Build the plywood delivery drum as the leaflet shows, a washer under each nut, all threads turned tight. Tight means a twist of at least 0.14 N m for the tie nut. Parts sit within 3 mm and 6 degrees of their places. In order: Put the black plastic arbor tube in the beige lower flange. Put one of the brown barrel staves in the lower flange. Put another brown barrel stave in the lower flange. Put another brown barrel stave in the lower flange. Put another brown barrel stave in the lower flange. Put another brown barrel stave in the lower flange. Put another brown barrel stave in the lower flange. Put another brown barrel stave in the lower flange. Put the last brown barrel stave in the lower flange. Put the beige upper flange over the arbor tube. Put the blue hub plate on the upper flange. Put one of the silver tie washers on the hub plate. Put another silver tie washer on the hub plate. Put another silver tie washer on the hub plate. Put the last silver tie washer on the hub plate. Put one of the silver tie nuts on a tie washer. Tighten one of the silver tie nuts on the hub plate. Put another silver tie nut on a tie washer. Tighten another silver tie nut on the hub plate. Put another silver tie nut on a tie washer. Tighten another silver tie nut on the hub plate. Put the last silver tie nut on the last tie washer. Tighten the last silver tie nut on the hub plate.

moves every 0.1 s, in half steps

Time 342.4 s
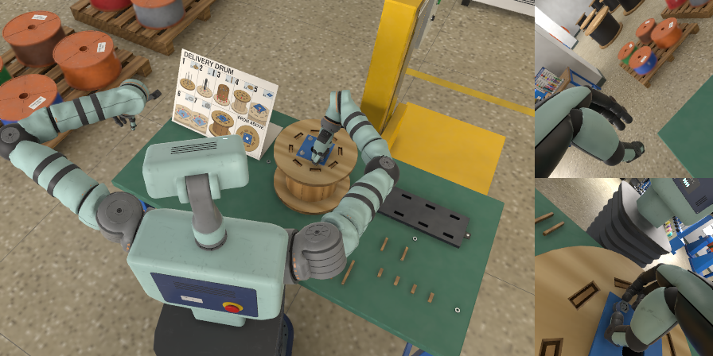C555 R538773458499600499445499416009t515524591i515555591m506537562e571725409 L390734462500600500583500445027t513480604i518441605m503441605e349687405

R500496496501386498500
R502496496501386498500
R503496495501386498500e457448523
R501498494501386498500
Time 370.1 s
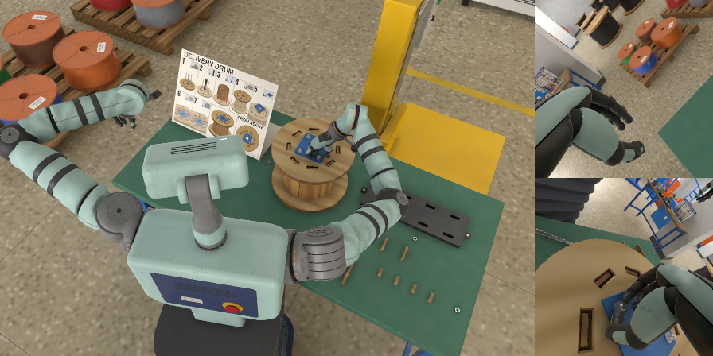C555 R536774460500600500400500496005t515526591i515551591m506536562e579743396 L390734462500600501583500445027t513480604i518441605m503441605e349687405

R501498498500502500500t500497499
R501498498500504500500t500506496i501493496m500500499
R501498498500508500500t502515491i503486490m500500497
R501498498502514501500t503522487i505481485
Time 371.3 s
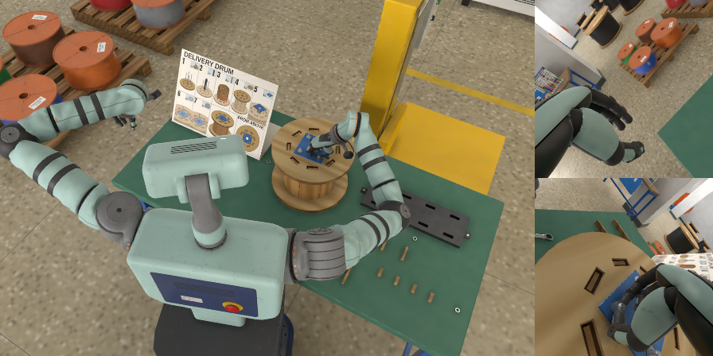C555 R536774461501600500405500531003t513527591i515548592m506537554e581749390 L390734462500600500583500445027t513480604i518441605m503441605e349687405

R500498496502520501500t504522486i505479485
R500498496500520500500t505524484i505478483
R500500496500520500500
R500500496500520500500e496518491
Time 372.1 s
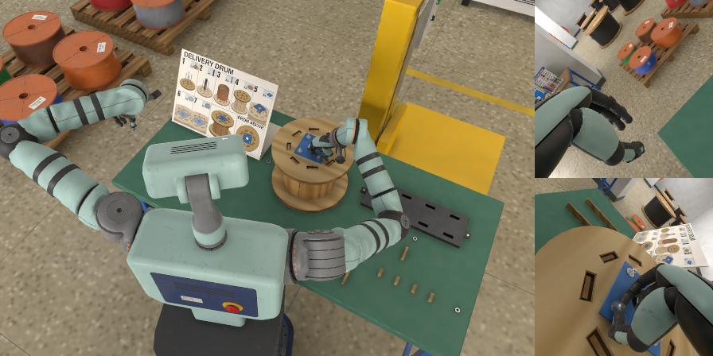C555 R537773461500600500416500555003t513527591i515549592m506537553e581754386 L390734462500600500583500445027t513480604i518441605m503441605e349687405

R498500495500500500500
hold
Rt504519488i504482488
R498498495500498500500t501507497i501493497
R496498494500490500500t500499500i500501500
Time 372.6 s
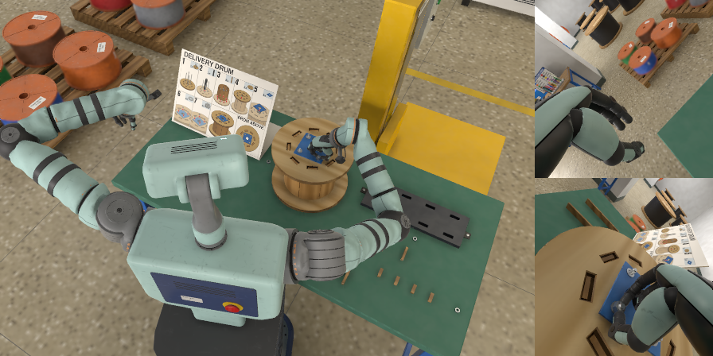C555 R537773461500600500416500554004t513527591i515549593m506537553e581754385 L390734462500600500583500445027t513480604i518441605m503441605e349687405

R496498494500464500500t500498500
R496498495500436500500t501497500i500502500
R497498496500424500500t501497500i500502500
R499498497500426500500t501496500i500506500m500500501
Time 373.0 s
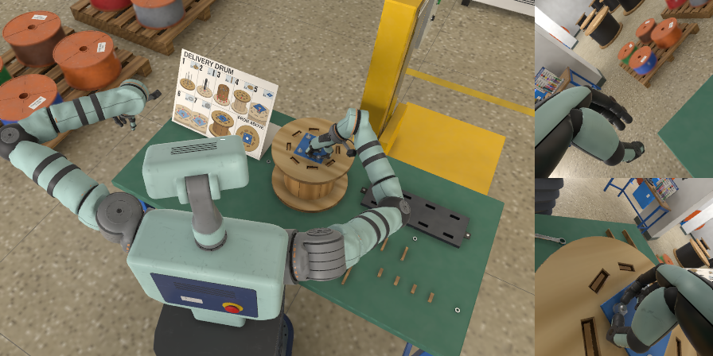C555 R536774460500600500400500509008t513524591i515551592m506537553e580747392 L390734462500600501583500445027t513480604i518441605m503441605e349687405

R501498498500456500500t501498500i499506500m500499505
R500498500500490500500t502504499i500497500m499499509
R501498498501504498500i500495500
Rt501505499
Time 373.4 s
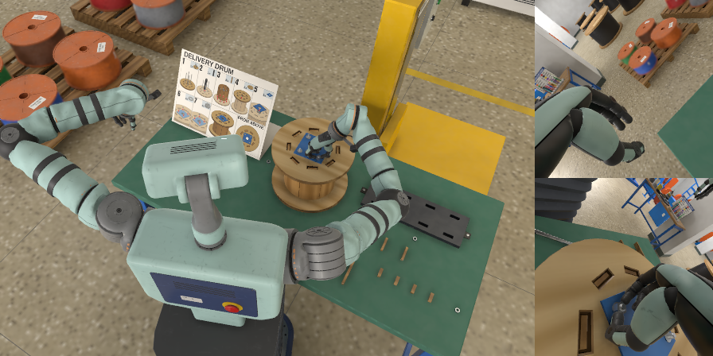C555 R536774460501600500400501499005t515525591i515550592m505536561e579743395 L390734462500600500583500445027t513480604i518441605m503441605e349687405

R502498496500504500500t500499500i501495500
R499498497i501495500
Rt501507497i502493496m500500499
R501498498502502501500t502517491i503487490m501500498
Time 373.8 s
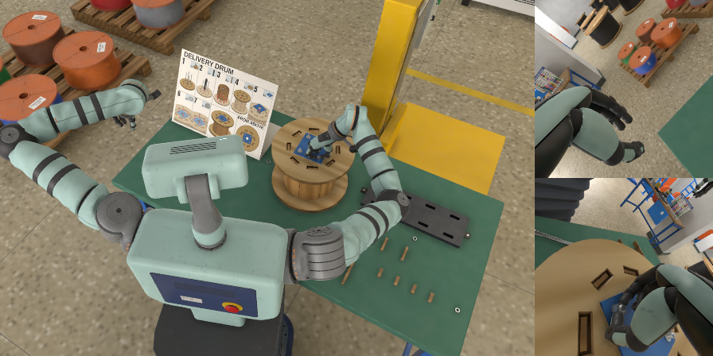C555 R536774460500600500400500500005t515525591i516547592m505536561e579743395 L390734462500600500583500445027t513480604i518441605m503441605e349687405

R504498497502508501500t503524486i504482485m501500497
R502498496500516500500t503523486i504481485
R501498498500520500500t503524485i505479484m500500497
R501498498500520500500
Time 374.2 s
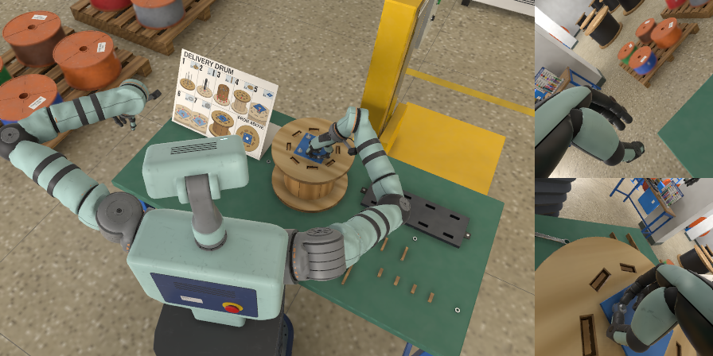C555 R536774460500600500401500513004t514526591i515548592m506536558e580745393 L390734462500600500583500445027t513480604i518441605m503441605e349687405

R501498498500520500500m500500497e499520488
R499498497500522500500
R499498497500522500500
R501498498502520501500i505479483m500500498
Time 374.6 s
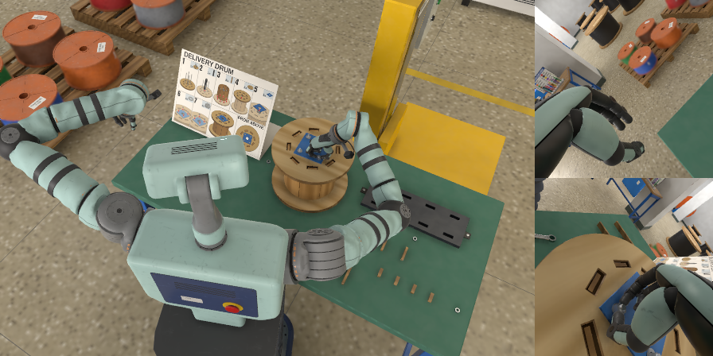C555 R536773460501600500404501529004t514526591i515548592m506536556e581749390 L390734462500600500583500445027t513480604i518441605m503441605e349687405

R499498497502512501500
R499498497
Rm500501498
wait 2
R499498497500498500500t502513493i502488493
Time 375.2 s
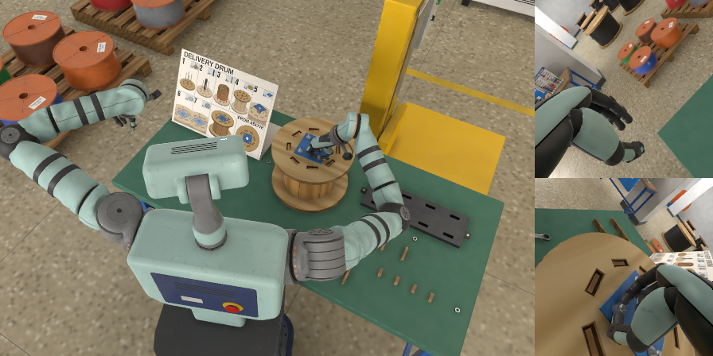C555 R536773460500600501405500532004t514526591i515548592m506537553e581750389 L390734462500600500583500445027t513480604i518441605m503441605e349687405

R499496497500494500500t500500499i500499500m500499501
R499496497500478500500t500499500i500501500
R499496497500464500500t500498500i499502500
R499496497500476500500t500497500i499503500
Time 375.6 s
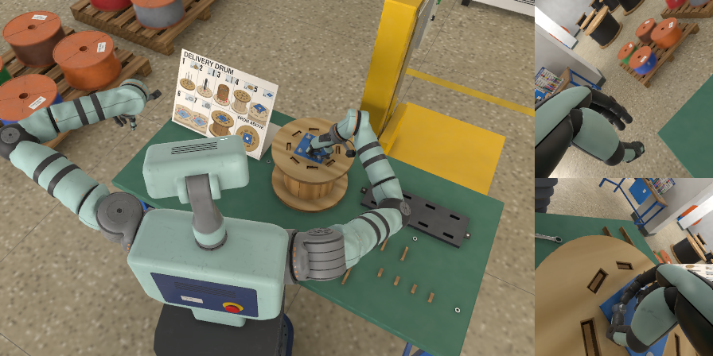C555 R536773460500600500401500516006t514525591i516549593m506536554e580747392 L390734462500600500583500445027t513480604i518441605m503441605e349687405

R499496497500496500500t501506497i500495497m499500508
R501496498500504500500t502516493i502486492m500500506
R502498496500504500500t503523487i504480486m500501503
R499498497500504500500t504524486i505480485m500500498
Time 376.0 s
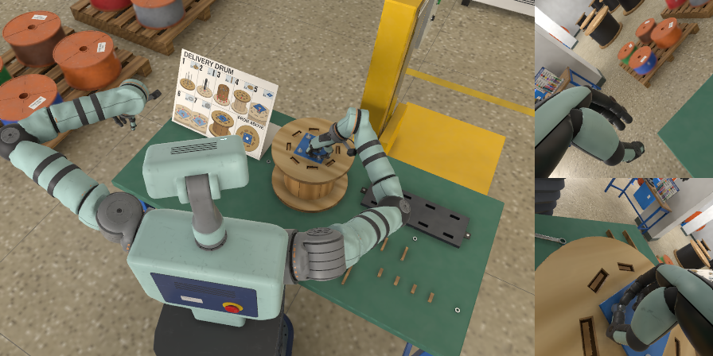C555 R536773460500600500401500515003t514527590i516548591m505536559e580746392 L390734462500600500583500445027t513480604i518441605m503441605e349687405

R499498497
Rm500500497
R499498497500502500500t503523485i505479484
R499500497500508500500i505479483m500500497
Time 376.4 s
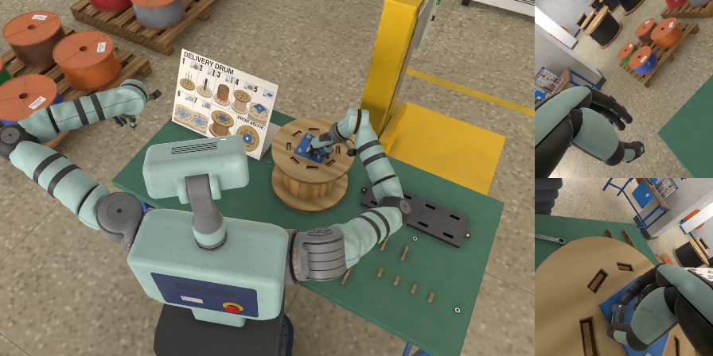C555 R536773460500600500401500517003t514527591i515548592m505537556e580747392 L390734462500600500583500445027t513480604i518441605m503441605e349687405

R499500497500514500500
R499500497500518500500
R499500497500518500500t504523484m500501499
R499500497500520500500
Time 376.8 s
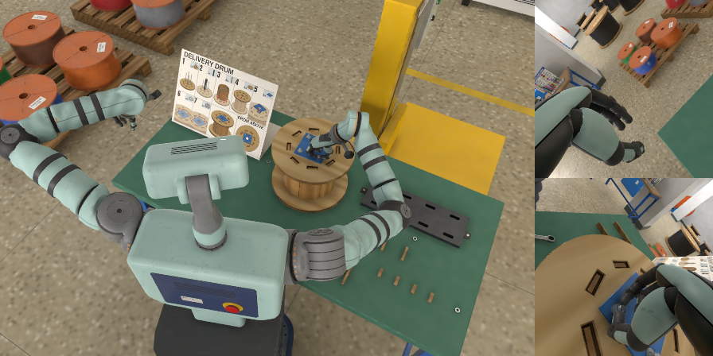C555 R536773460500600500404500529003t514527591i516548592m505536554e581749390 L390734462500600500583500445027t513480604i518441605m503441605e349687405

R499500497500520500500
R499500497500520500500
R499500497500520500500
R499500497500520500500
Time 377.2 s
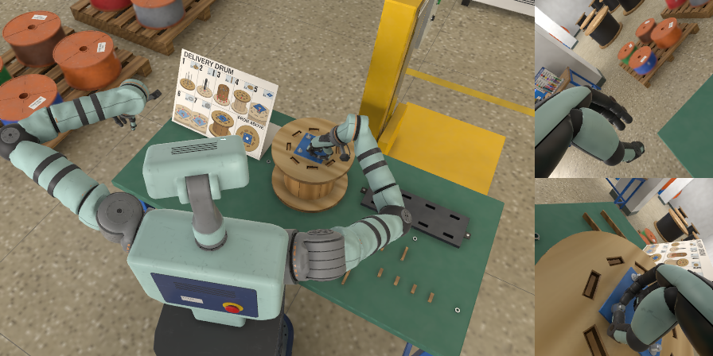C555 R536773460501600500410500543003t514527591i516548592m505537553e581751387 L390734462500600500583500445027t513480604i518441605m503441605e349687405

R499500497500520500500
R499500497500520500500
R499500497500518500500
hold
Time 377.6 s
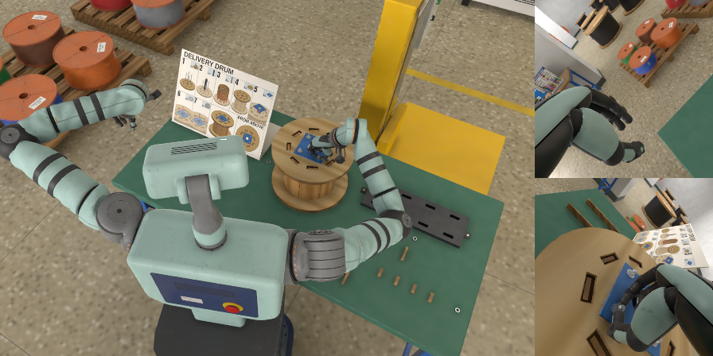C555 R537773460501600500417501556003t514527591i516548592m505537553e581753385 L390734462500600500583500445027t513480604i518441605m503441605e349687405

R499500497502504501500
hold
hold
R499500497500508500500
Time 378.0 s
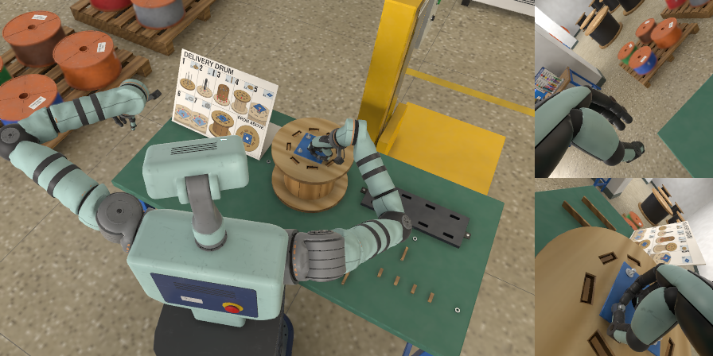C555 R537773460500600501418500557003t514527591i516548592m505537553e581753385 L390734462500600500583500445027t513480604i518441605m503441605e349687405

R499500497500518500500
R499500497500520500500e492514494
R497500496500520500500
R497500496500520500500
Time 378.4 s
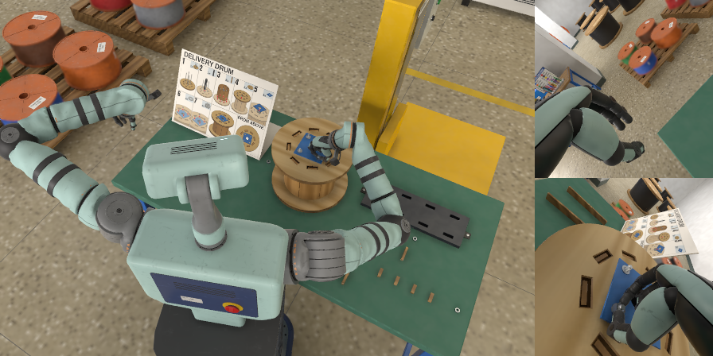C555 R537773460500600501427500568003t514527591i516548592m505537553e581756383 L390734462500600500583500445027t513480604i518441605m503441605e349687405

R497500496500520500500
R497500496500520500500
R497500496499520502500
R497500496499512502500
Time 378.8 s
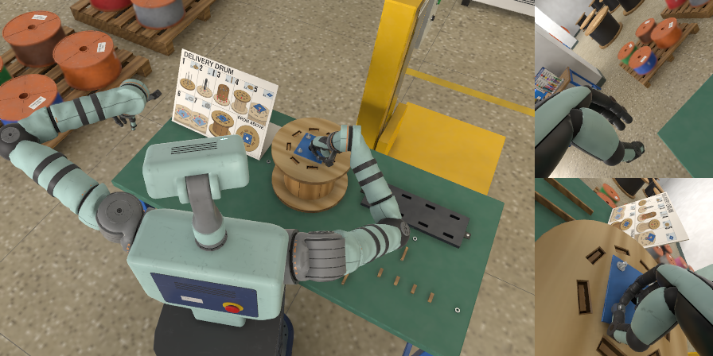C555 R537773460500600500438500579003t514527591i516548592m505537553e580757382 L390734462500600500583500445027t513480604i518441605m503441605e349687405

R497498496500504500500
hold
hold
Rt501513493i502488492
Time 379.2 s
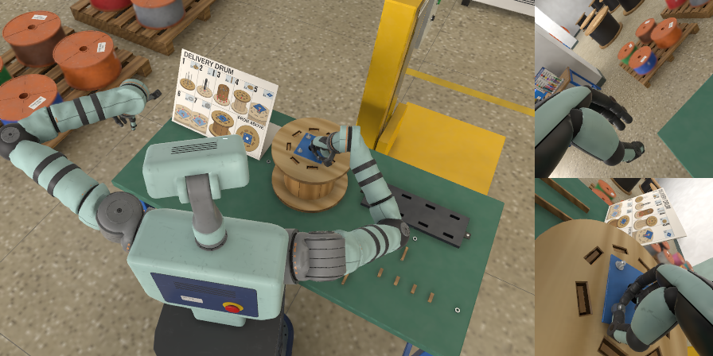C555 R537773460500600500440500580003t514527591i516548592m505537553e580757382 L390734462500600500583500445027t513480604i518441605m503441605e349687405

Rt501500500i500499500
Rt500499500i500501500
Rt500498500i499502500
Rt500498500i499503500
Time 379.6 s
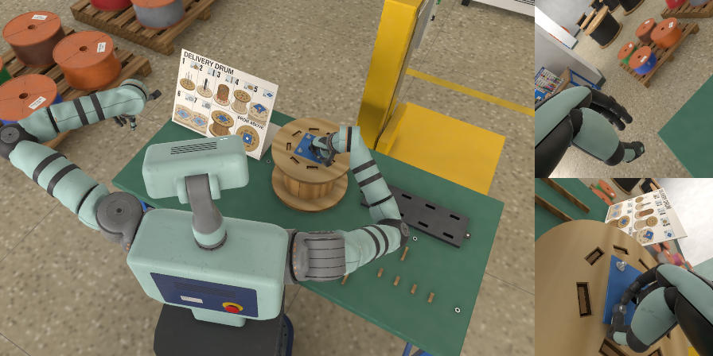C555 R536773460500600500440500580006t514525591i516550592m505537553e580758382 L390734462500600500583500445027t513480604i518441605m503441605e349687405

Rt500497500i499503500
Rt500496499i499505499m500499503
Rt501498499i500503499m500500505
R501498498t501501500m500500505
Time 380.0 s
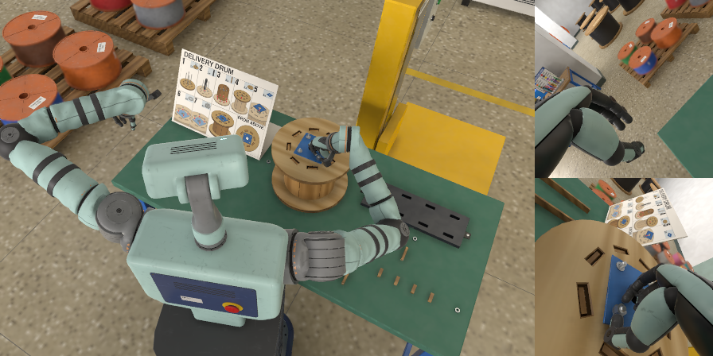C555 R536773460500600500440500580011t514522590i515554592m505537557e580758382 L390734462500600500583500445027t513480604i518441605m503441605e349687405

Rm500500505
Rt500502500m500500504
Rm500500503
hold
Rm500500501
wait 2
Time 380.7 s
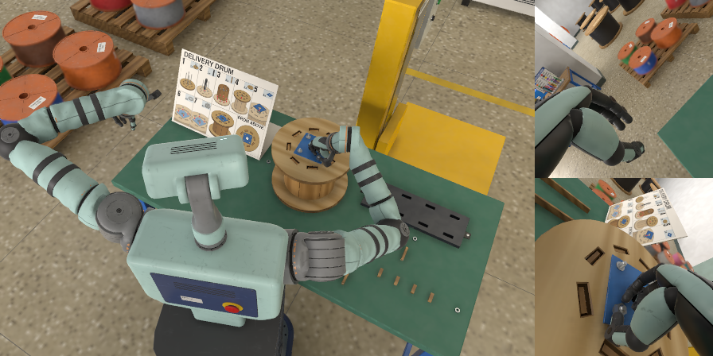C555 R536773460500600500440500580009t515524591i515554592m505537562e580758382 L390734462500600500583500445027t513480604i518441605m503441605e349687405

R499498497500460500500
R498498499498418499500
R500496500500406500500
R500496500500404500500e493448553
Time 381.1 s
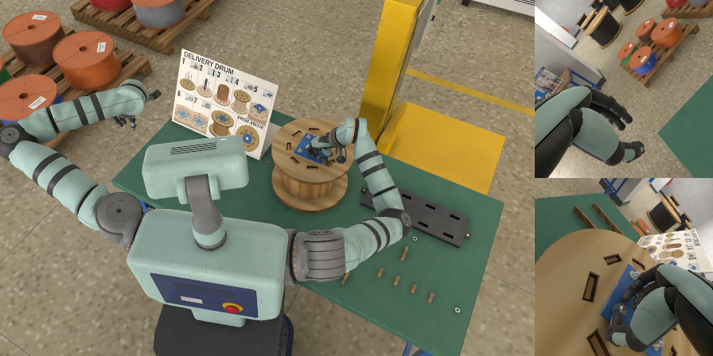C555 R536773460501600500409501542009t515524591i515554592m505537562e581751387 L390734462500600501583500445027t513480604i518441605m503441605e349687405

R498496499500404500500
R498494499500412500500
R499494497500448500500
R500496496500486500500t500502500i500497500
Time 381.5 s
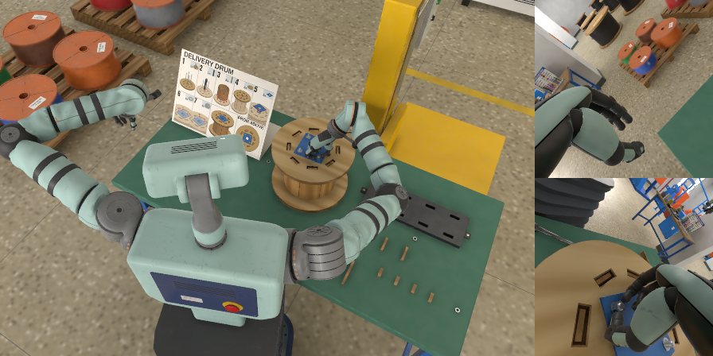C555 R536773460500600500401500484009t515524591i515554592m505537562e578740398 L390735463500600500583500445027t513480604i518441605m503441605e349687405

R502498496500502500500t500505500i500495500
R502498496500506500500
Rt500499500i500495500
Ri500495500
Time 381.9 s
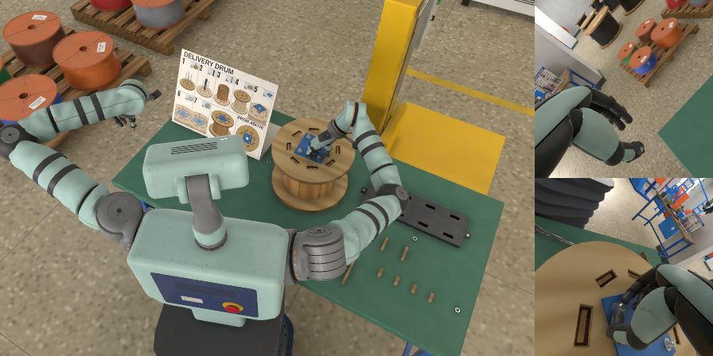C555 R536773460500600500401500486004t514527591i515550592m505537562e579740398 L390734462500600501583500445027t513480604i518441605m503441605e349687405

Rt501502498i501496498
R501498498500504500500t502513493i503489492m500500498
R501498498500510500500t502521488i504483486m500500497
R502496496500514500500t503521487i505482485
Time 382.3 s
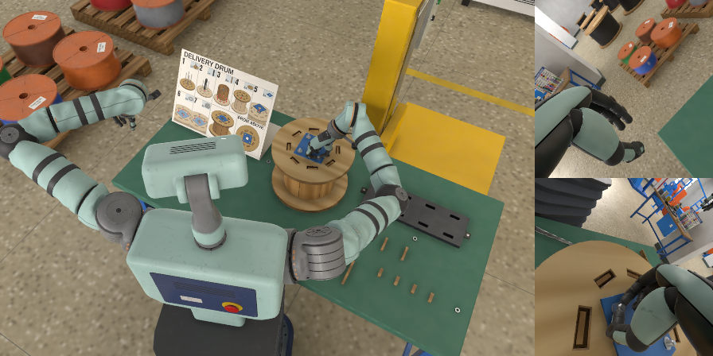C555 R536773460500600500401500489003t515526590i515548591m505537561e579741397 L390734462500600500583500445027t513480604i518441605m503441605e349687405

R502496496502518501500t503523487i505480485m500500497
R501496498502522501500
R501496498500522500500t503522486m500500497
R501498498500522500500
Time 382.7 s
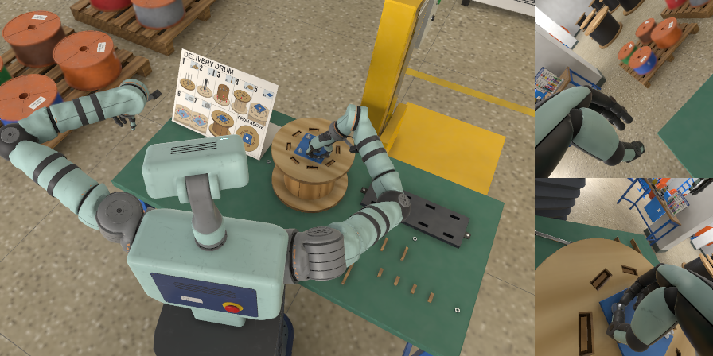C555 R536773460500600500400500505003t515527591i515548592m506537557e580744394 L390734462500600500583500445027t513480604i518441605m503441605e349687405

R501498498500522500500
R499498497500520500500i505479483m500500498
R499498497500520500500
R499498497500520500500e499520488
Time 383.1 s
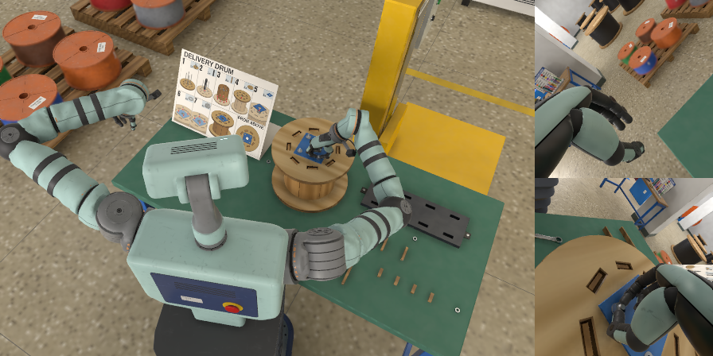C555 R536773460500600500402500522003t515527591i515548592m506537555e581746391 L390734462500600500583500445027t513480604i518441605m503441605e349687405

R499498497500512500500m500501498
R499498497500504500500
hold
hold
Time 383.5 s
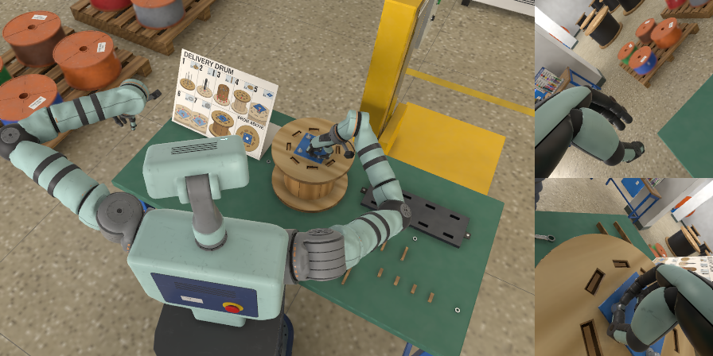C555 R536773460500600500404500527003t514527591i516548592m506538553e581748390 L390734462500600500583500445027t513480604i518441605m503441605e349687405

R499498497500510500500
R499498497500518500500
R500498496500520500500
R499498497500522500500
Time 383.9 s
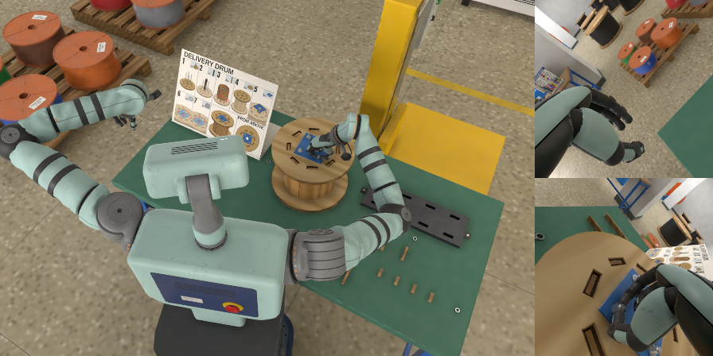C555 R536773460500600500408500539003t514527591i516548592m506538553e581750388 L390734462500600500583500445027t513480604i518441605m503441605e349687405

R499498497500522500500
R499498497500522500500
R499498497500522500500
R499498497500522500500
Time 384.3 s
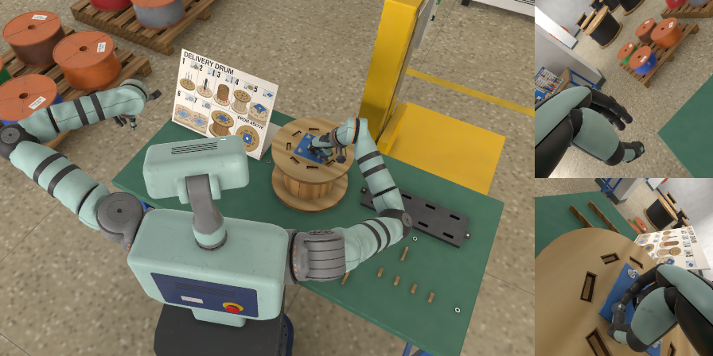C555 R537773460500600500416500555003t514527591i516548592m506538553e581752386 L390734462500600500583500445027t513480604i518441605m503441605e349687405

R499498497501522498500
R499498497503520499500
R499498497502512501500
hold
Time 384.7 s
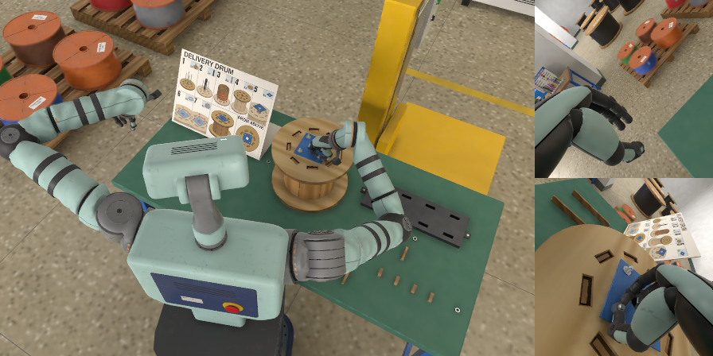C555 R537773460500600501423500564003t514527591i516548592m506538553e582754384 L390734462500600500583500445027t513480604i518441605m503441605e349687405

hold
R497498496498498499500t503517490i504483489
R498498495498490499500t501506497i501494497
R497498496500458500500t500499500i500501500
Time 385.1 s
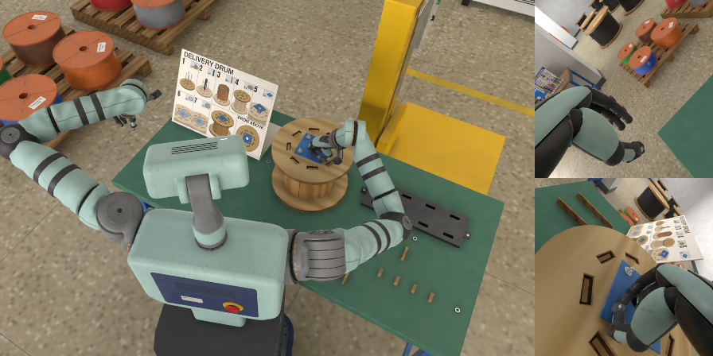C555 R537773460500600500421500561003t514527591i515548592m506538553e582754384 L390734462500600500583500445027t513480604i518441605m503441605e349687405

R496498495500426500500t500498500
R497498496500410500500t500498500i500503500
R498496499500404500500t500498500i500503500e480444562
R498496499500404500500t500496500i500504500
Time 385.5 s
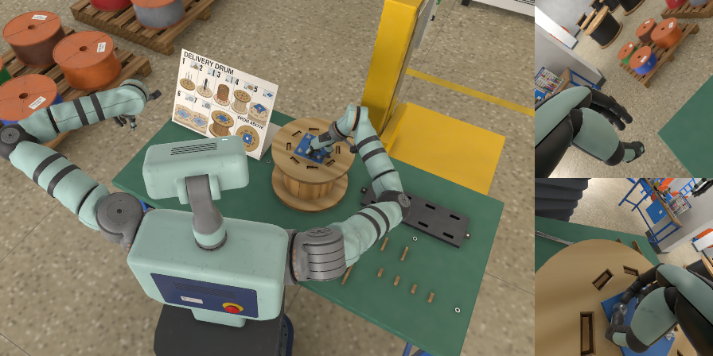C555 R536773460500600500400500492008t514524591i515551592m506538553e580743395 L390734462500600501583500445027t513480604i518441605m503441605e349687405

R496496498500406500500t500496500
R499496497501406498500t500498500i500503500m500500501
R500496496501404498500t500501500m500499502
R500496496501404498500i499502500
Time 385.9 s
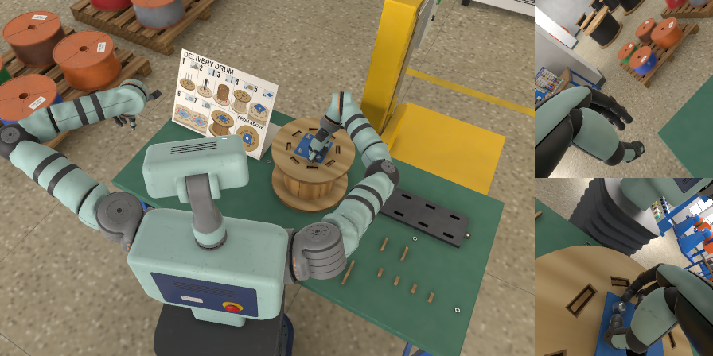C555 R536774460500600500431500427011t514522591i515554592m506537554e572728408 L390734462500600500583500445027t513480604i518441605m503441605e349687405

R500496496501406498500t500502500i499501500m500500502
R500496496501404498500m500500504
R500496496499412497500t500501500i500499500m500500505
R500496496499448497500t500501500m500500505
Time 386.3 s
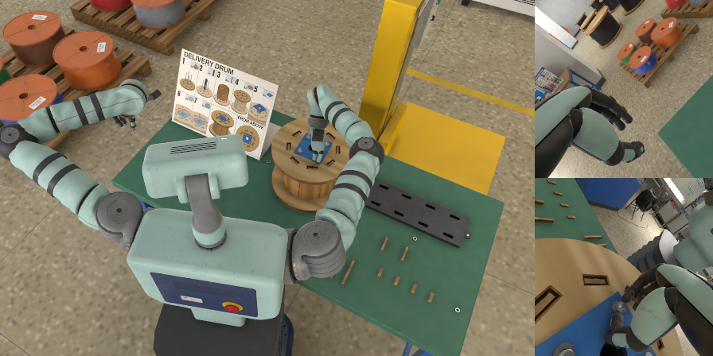C555 R536773460500600500489500401010t514523591i514555592m506537559e561715417 L390734462500600500583500445027t513480604i518441605m503441605e349687405

Rt500503500i500497500m500500504
R502498496500500500500t501505500i501494500
R504500497500504500500
R502500496501504498500t500503500i501494500
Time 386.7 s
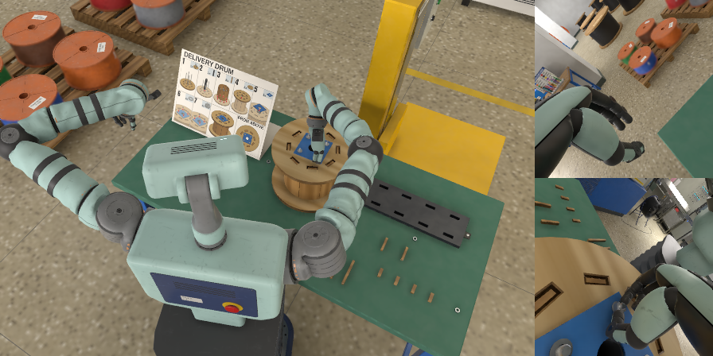C555 R536773459500600500490500400004t515527591i515550592m506537562e559714417 L390734462500600500583500445027t513480604i518441605m503441605e349687405

Rt500497499i500499499
R501498498500502500500t501506496i502491495m500500499
R501498498500504500500t502515491i504484489m500500497
R501498498500514500500t503521487i505480484
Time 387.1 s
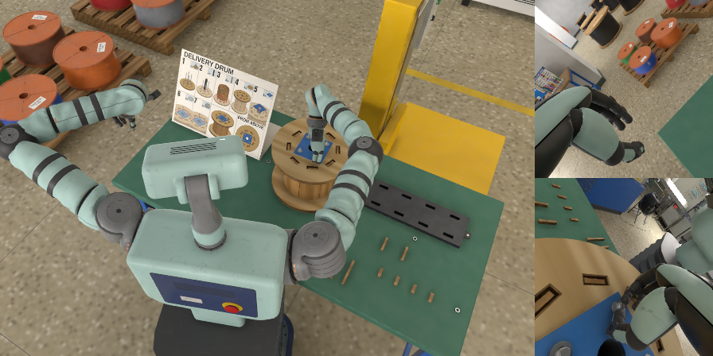C555 R536773459501600500487500401003t515528590i515549592m506537560e560715417 L390734462500600500583500445027t513480604i518441605m503441605e349687405

R503498499502526501500t502519488i504480484m500500497
R501498498502534501500t502521487i505478483m500500497
R501498498500536500500
R501498498499536502500t503520487m500500497e514528489
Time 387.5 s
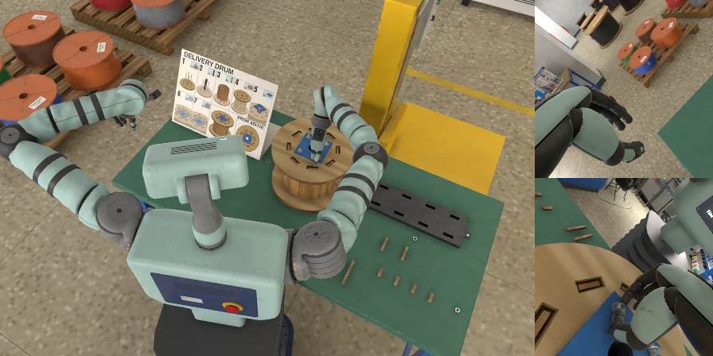C555 R536773460501600500462500407002t515529590i515549592m506537557e563718415 L390734462500600500583500445027t513480604i518441605m503441605e349687405

R501498498500536500500
R501498498500536500500
R501498498502534501500m500500498
R501498498502520501500
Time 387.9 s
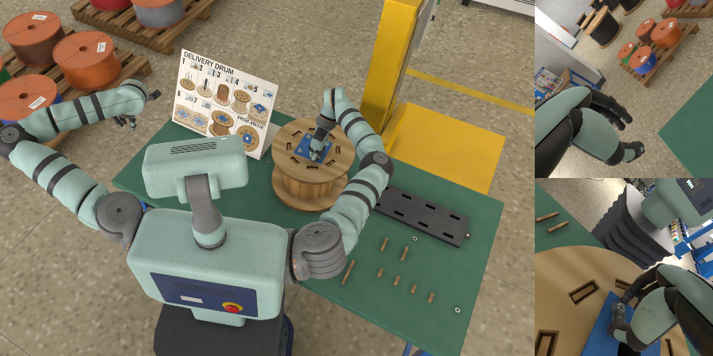C555 R536773460501600500442501419002t515528590i516549592m506537555e568724412 L390734462500600500583500445027t513480604i518441605m503441605e349687405

R502498496500506500500
Rm500501499
hold
hold
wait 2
